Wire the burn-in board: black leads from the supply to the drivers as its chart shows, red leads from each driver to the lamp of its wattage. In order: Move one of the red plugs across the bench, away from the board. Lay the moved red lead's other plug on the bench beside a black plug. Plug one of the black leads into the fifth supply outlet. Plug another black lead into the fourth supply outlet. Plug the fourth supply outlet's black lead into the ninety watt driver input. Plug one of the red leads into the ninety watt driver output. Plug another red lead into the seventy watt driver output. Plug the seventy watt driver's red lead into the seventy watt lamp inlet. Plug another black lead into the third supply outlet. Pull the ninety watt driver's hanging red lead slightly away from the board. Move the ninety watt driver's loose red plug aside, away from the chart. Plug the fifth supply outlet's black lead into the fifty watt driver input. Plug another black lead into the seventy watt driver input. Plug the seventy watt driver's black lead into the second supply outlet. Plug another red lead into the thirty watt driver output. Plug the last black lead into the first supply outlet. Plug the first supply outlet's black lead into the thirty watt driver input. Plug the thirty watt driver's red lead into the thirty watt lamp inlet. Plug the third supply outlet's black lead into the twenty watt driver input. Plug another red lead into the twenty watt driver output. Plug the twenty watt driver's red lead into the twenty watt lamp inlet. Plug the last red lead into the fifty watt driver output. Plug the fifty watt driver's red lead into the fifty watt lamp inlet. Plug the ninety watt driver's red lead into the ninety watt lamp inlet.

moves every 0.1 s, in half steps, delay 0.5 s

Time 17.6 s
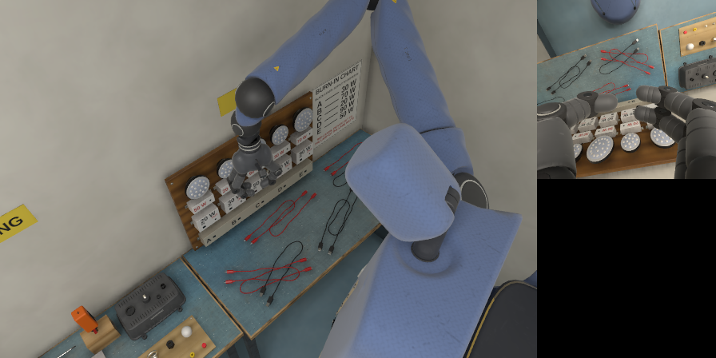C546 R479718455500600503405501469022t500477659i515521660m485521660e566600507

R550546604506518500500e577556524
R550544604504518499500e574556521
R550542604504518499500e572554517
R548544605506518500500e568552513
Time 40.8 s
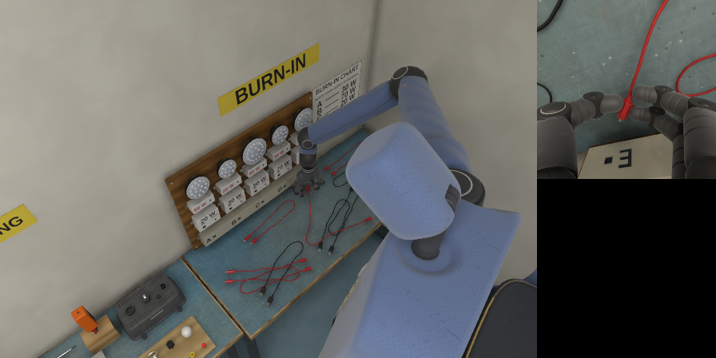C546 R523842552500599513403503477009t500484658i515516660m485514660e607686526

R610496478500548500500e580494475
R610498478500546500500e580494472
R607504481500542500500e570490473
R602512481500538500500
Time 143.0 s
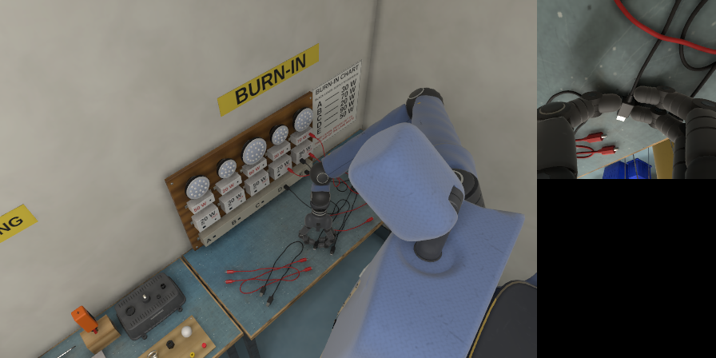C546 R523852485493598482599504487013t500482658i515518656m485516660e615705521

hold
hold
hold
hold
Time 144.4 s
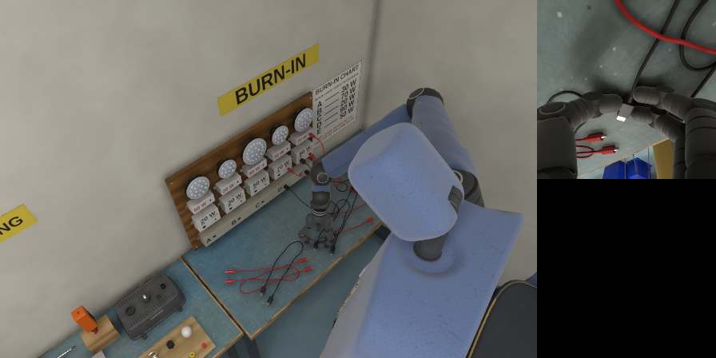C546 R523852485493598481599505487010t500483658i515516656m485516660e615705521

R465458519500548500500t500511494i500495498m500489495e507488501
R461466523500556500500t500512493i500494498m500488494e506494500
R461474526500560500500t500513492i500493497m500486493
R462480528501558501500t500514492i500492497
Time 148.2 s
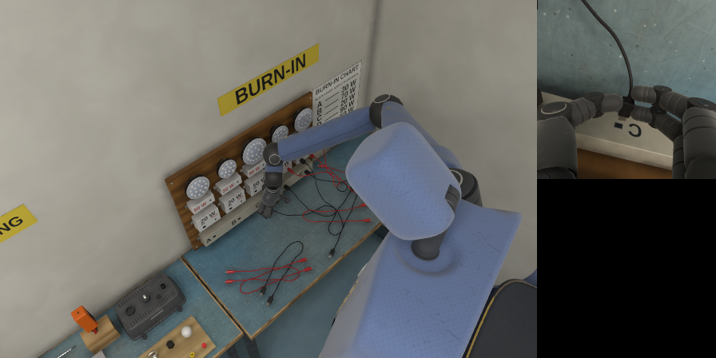C546 R476837524488598516441507420009t500484659i515515658m485516661e585711523

R493500504
R494498503
R496498504
R493496504
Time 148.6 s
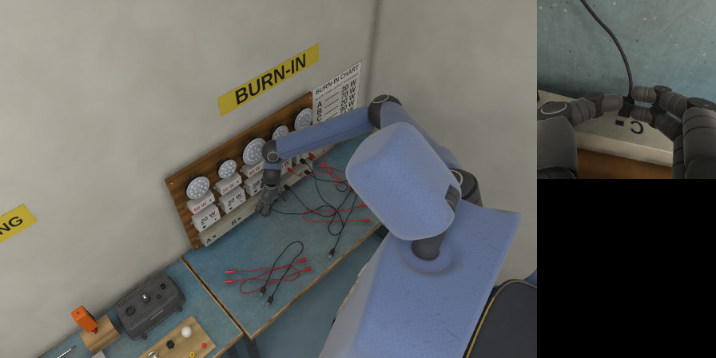C546 R474837527489599513440503420009t500484659i515515658m485516661e583711523

R493496504
Rt500512493i500493497m500487494
Rt500513492m500486493
Rt500515491i500491496m500485493
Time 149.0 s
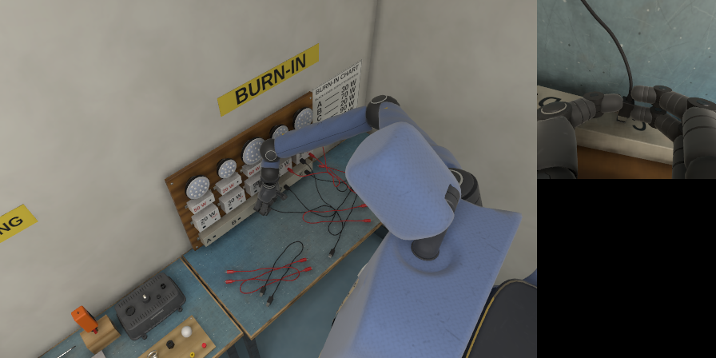C546 R472838528488599512441503420009t500484659i515515658m485516661e582712523

hold
R499496499
R496496501
R493498504501500501500
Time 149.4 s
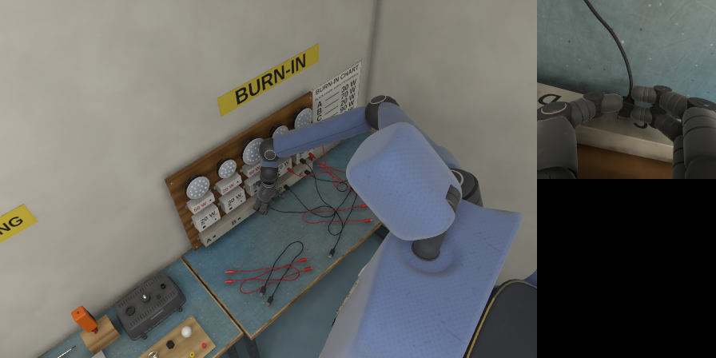C546 R471838529488599512441503420009t500484659i515515659m485516661e582712523

R490496507
R487496510501500501500
R486496512
R486496514
R487496513
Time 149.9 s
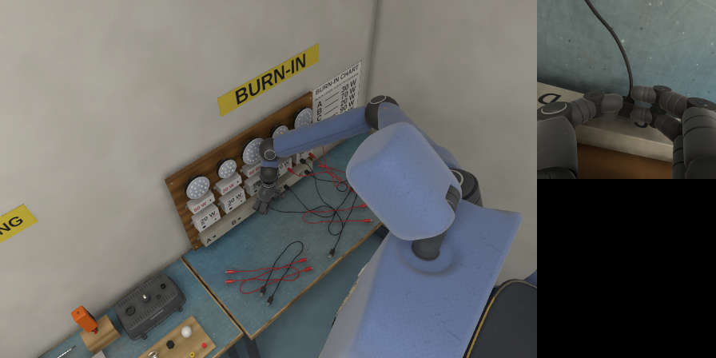C546 R471838529488599513441503420009t500484659i515515659m485516661e581712523

hold
R492496509
R494496503
R497496500
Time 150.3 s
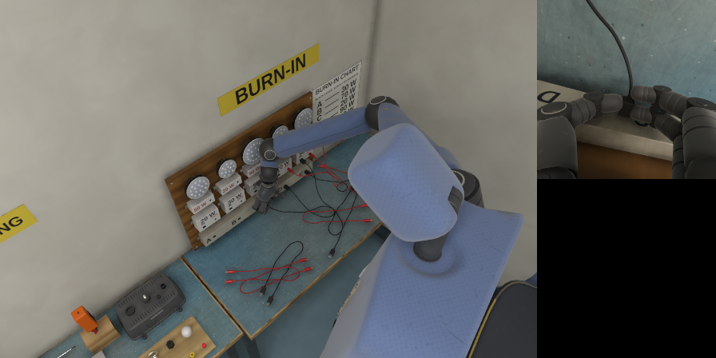C546 R471838530488598513441503419009t500484659i515515659m485516661e581712522

R499496499
hold
hold
R499496499t500514491i500492496m500486493
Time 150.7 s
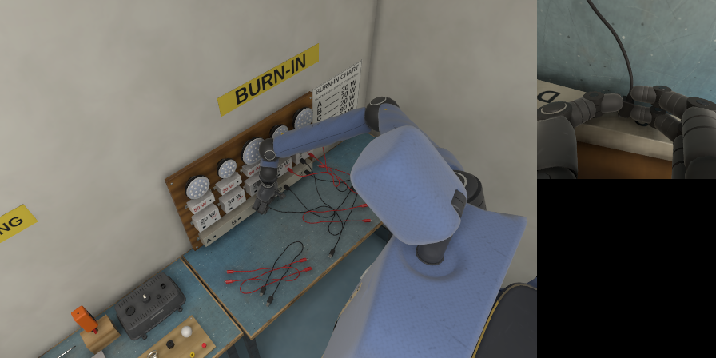C546 R470838530488598513441503420009t500484659i515515659m485516661e581712522

Rt500508495i500496499m500492496
Rt500501498i500500501m500498498
R500498497t500498500i500502502m500501499
R500498497503500500500t500498499
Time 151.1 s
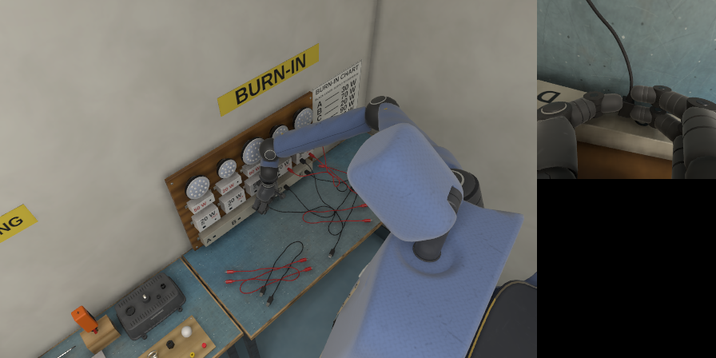C546 R471838530487598513441503420009t500484659i515515659m485516661e581712523

R501500496503502500500i500502501
R501500493503502500500m500500499
R501498493503502500500
hold
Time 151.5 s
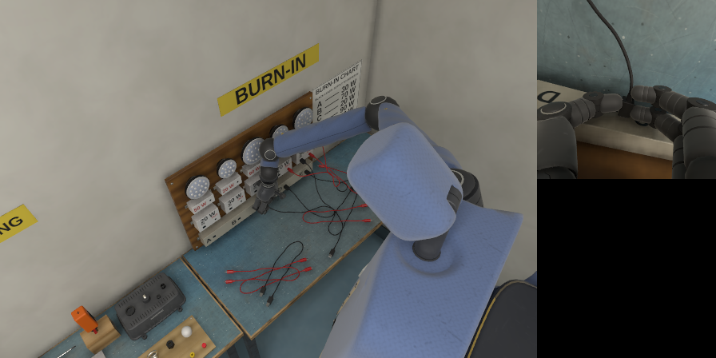C546 R471838530487598513441503420012t500482659i515516660m485517661e581712523

R501496496503500500500t500501500i500499500
hold
hold
Rt500502500
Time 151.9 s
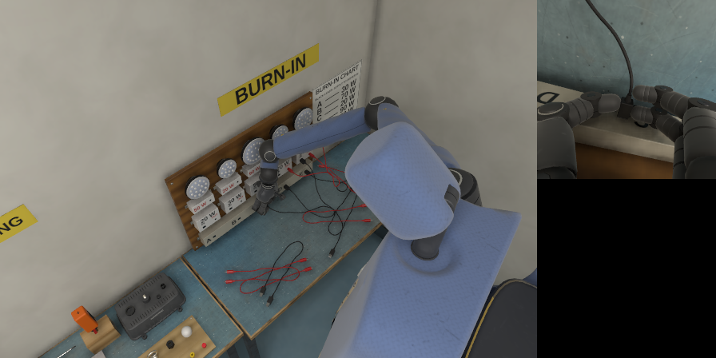C546 R470838530488598516440505420014t500481658i515517660m485517660e582712522

Rt500501500i500495500m500495501
hold
Ri500494500m500501500
Rt500500499i500494499m500502499
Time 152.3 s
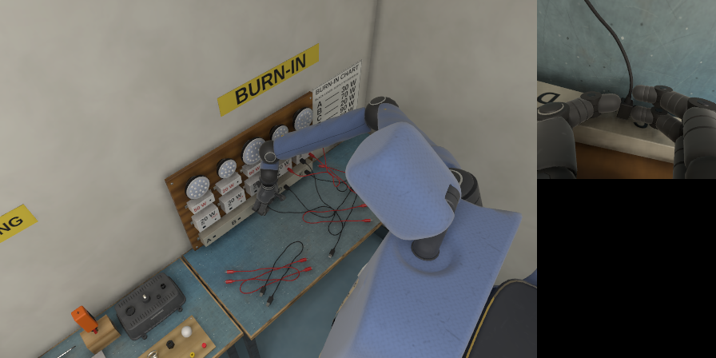C546 R471838529488598516440506420012t500481659i515516660m485516660e582713522

R501498499i500494499
Rt500503498i500498498m500497499
Rt500505498i500498498m500495499
Rt500507497i500496497m500494498
hold
Rt500505498i500496498m500496499
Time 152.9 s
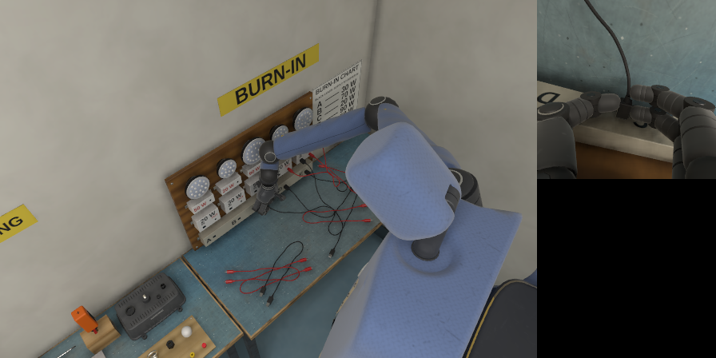C546 R471838529488598516440506420012t500480659i515512661m485516660e582713522

Rt500504498i500497498m500497499
hold
hold
R497498500t500507497i500495497m500495498
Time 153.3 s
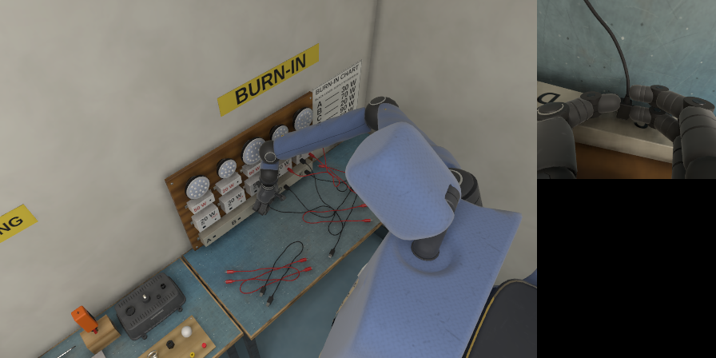C546 R471838529487598516440506420010t500481659i515512660m485514660e582713522

R494496503t500510495i500492496m500492496
R492496506t500511494i500491495m500491496e489496500
R489496509t500512493i500490495m500490495
R487496510t500514492i500489494m500488494
R487498510i500488494
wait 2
R493496504
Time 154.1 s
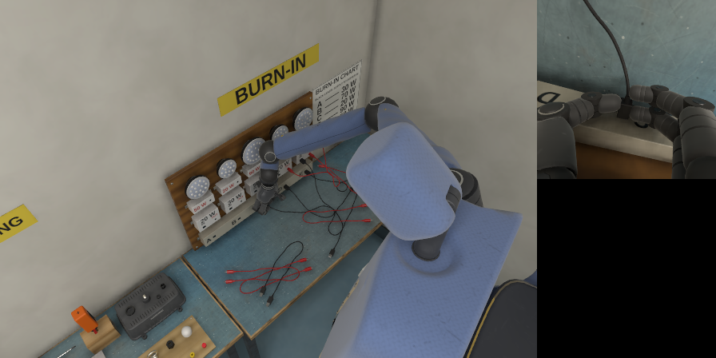C546 R471838530488598516440506420009t500482658i515512660m485514660e581712523

R499496499
R501496496
R500496494
R500496494
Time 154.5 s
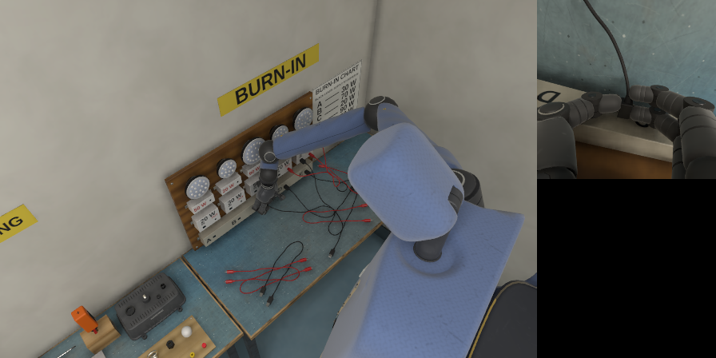C546 R470839530488598517440506420008t500482658i515512659m485515660e580712522

hold
hold
Rt500513493i500490495m500489495
Rt500506497i500498498m500496498
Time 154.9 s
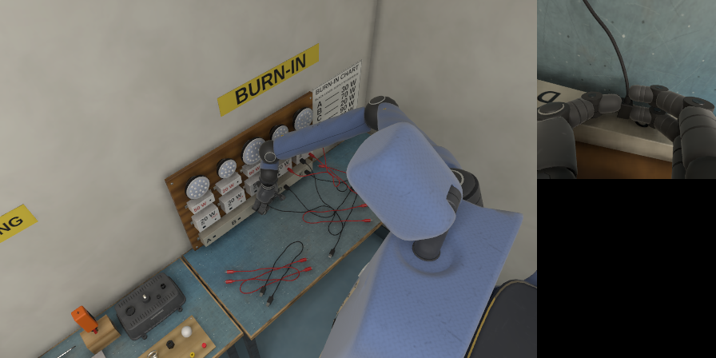C546 R470838530487598517439506421008t500482658i515511659m485514660e581712523

Rt500498500i500507500m500504499
R501498496t500495501i500510501m500507500
Rt500494501i500510500m500508500
Rt500495501
Rt500498500i500502500m500502500
Rt500500499
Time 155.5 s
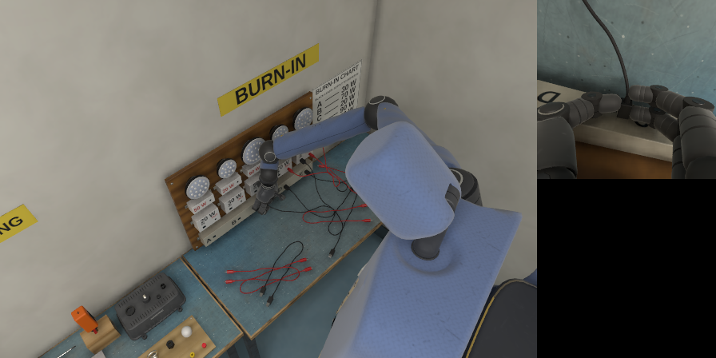C546 R470838530487598516439506421009t500482658i515512660m485514660e581712523

R503494494m500499500
R508492489t500501500
R519486477
R532480464
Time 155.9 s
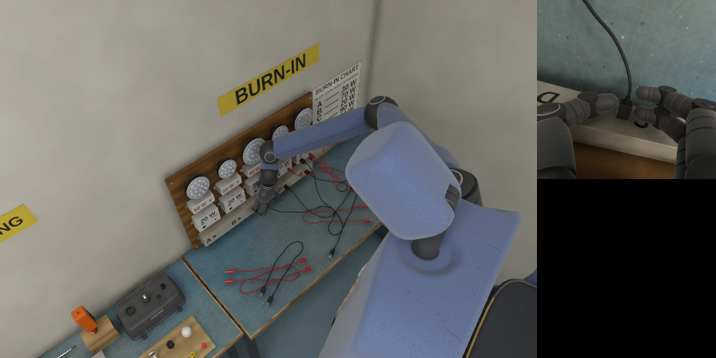C546 R471839530488598516440506420024t500476659i515522660m485522660e581712523

R544474448
R555468434500498500500
R557466433499496499500e548482505
R554468438499496499500e543480505
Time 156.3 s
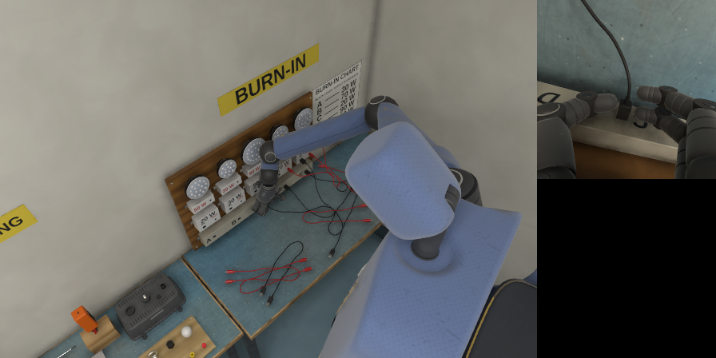C546 R472837528488598516440506420023t500477658i515522660m485522660e583711523

R557474452499494499500
R570482468499494499500
R592488483497492497500
R610492495497492497500
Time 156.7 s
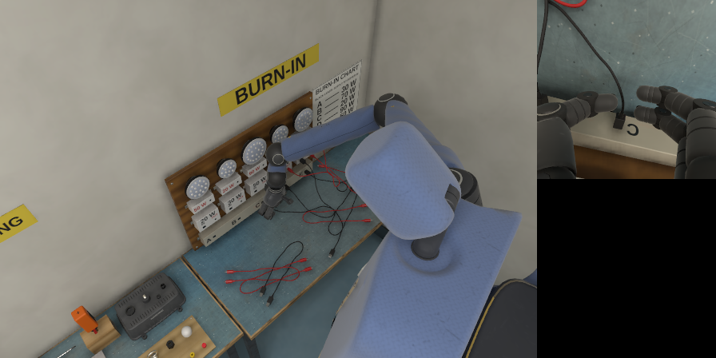C546 R481833517487598517440506420022t500477659i515522660m485522660e593709523

R622492506497490497500
R625496512497488497500
R616498521499488499500
R602500527497490500500e599452476
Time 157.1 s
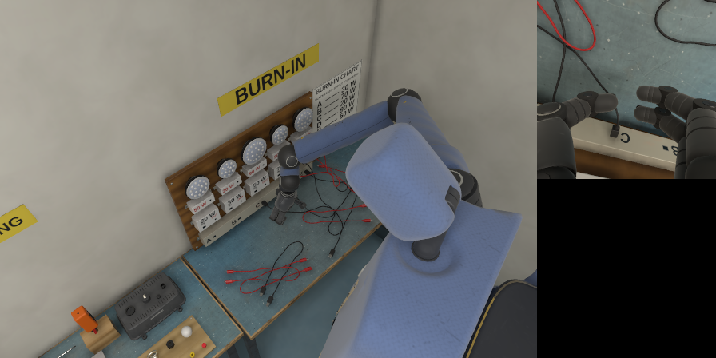C546 R495828509487598516444506418022t500477659i515522660m485522660e606705523

R588500541499490499500e583456477
R576500557499490499500
R563504570497490497500
R552504584497488497500
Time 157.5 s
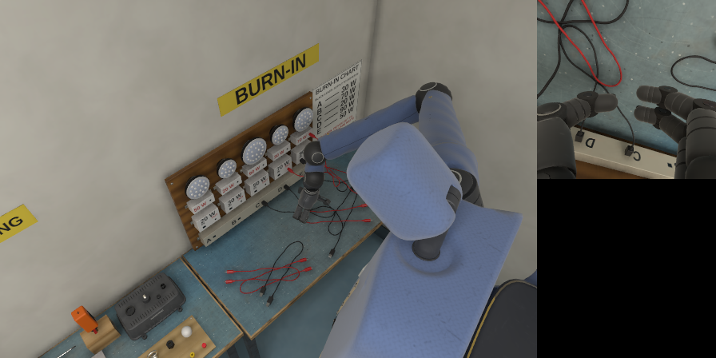C546 R520828511487598513450506413022t500477659i515522660m485522660e630698519

R539504601499488499500
R525506613499488499500
R513506621500488497500
R502506624500486497500
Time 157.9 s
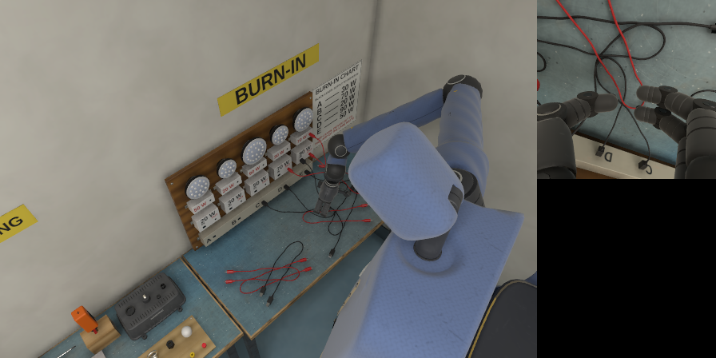C546 R537828520487599511457505410022t500477659i515522660m485521660e644690515

R494506625501488499500e451514519
R489506626501488499500
R488508625501490499500
R489512620500490497500
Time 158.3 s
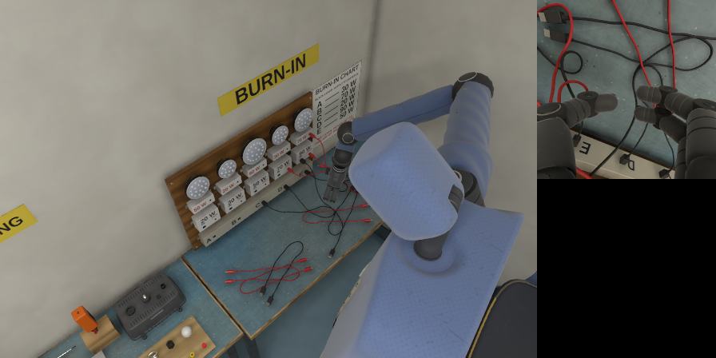C546 R545830542488599508465503406022t500477659i515522660m485521660e645689514

R489514615503492497500
R490520596503494497500
R493526574504496499500
R495532551i500499500
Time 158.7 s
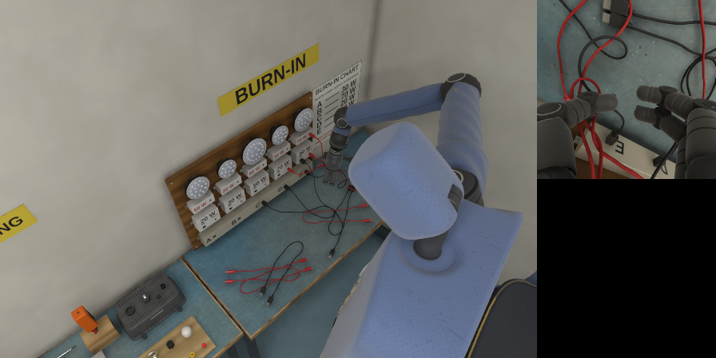C546 R544833572488599506475503403022t500477659i515522660m485521660e635692518

R499530530503498500500
R503524514i500498500
R504518504m500496500
R506510500501502499500m500494499
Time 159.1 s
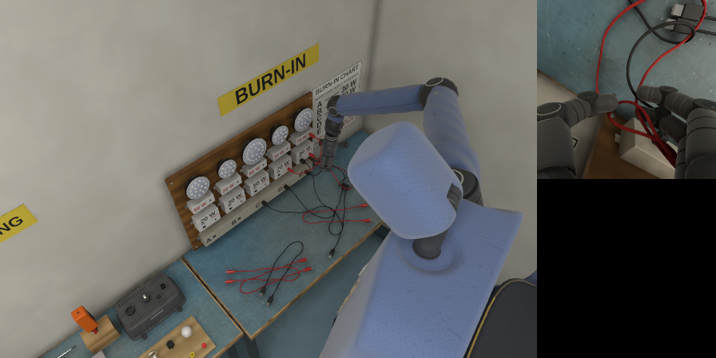C546 R542837592489599505480502402023t500477659i515523660m485522660e619698522

hold
Rm500493499
Rm500493499
hold
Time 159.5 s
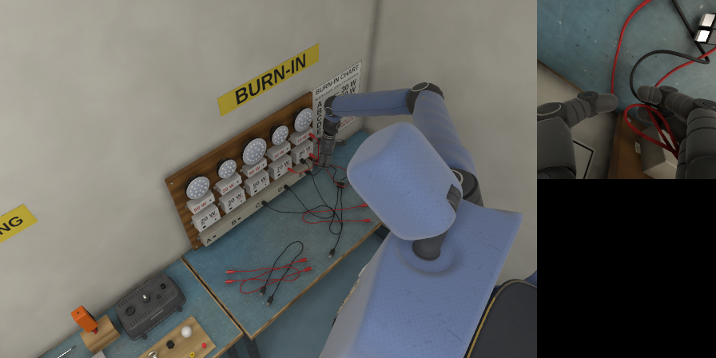C546 R541843598488599505482503402024t500477659i515522660m485526661e614702522

Rm500494499
hold
Rt500496500i500503500m500500499
R508500491t500487500i500514499m500511499
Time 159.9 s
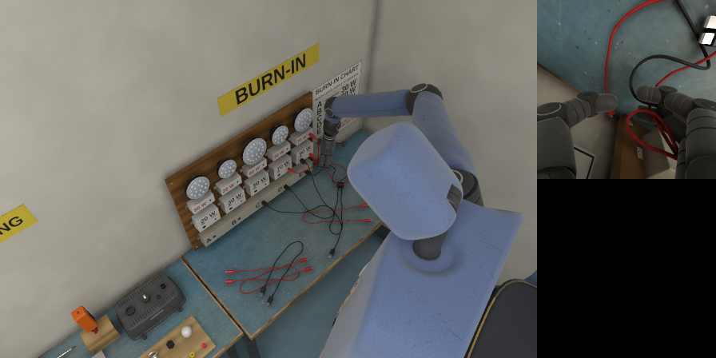C546 R541843598489599505481503402023t500477659i515522660m485523660e614702522

R517498483t500484506i500526512m500523512
R525498474t500479516i500530517m500528518
R531496468t500483516i500525516m500524517e525490497
R533494463i500517510m500517510
R535492464i500512506m500511506
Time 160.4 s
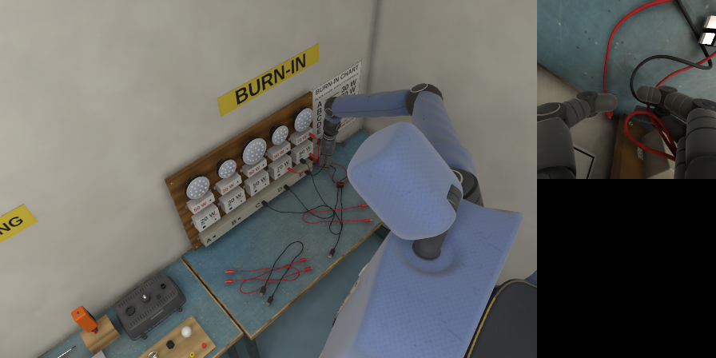C546 R542843598489599506481503402029t500473659i515525660m485524660e615702522

R535496464t500498501i500506503m500506503
R535496467i500500502m500500502
R531498471i500495500m500495500
R528498477i500493499m500494499
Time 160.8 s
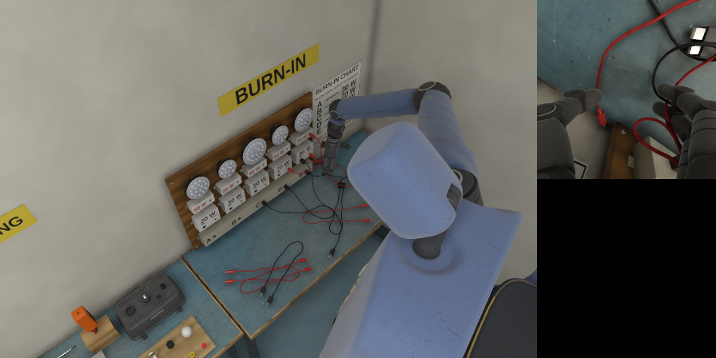C546 R548843591489599506481504402086t500450677i515559679m485558680e623699521

R520500483i500492498m500493498
R515498487i500492498m500494498
Ri500493498m500495497
Ri500495499m500496498
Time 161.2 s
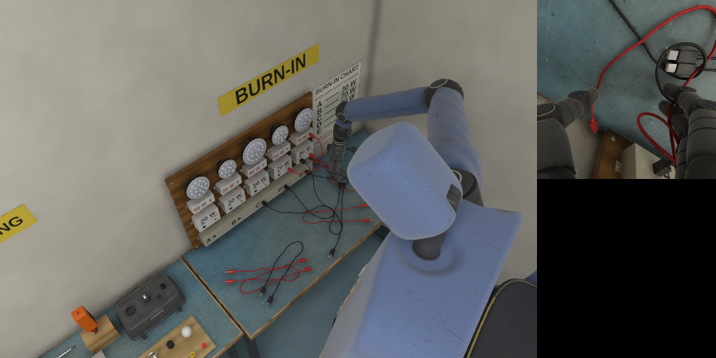C546 R553842586489599506480504402089t500449677i515561682m485559682e630696519

Ri500496499m500498498
Ri500497499
Rm500501499
hold
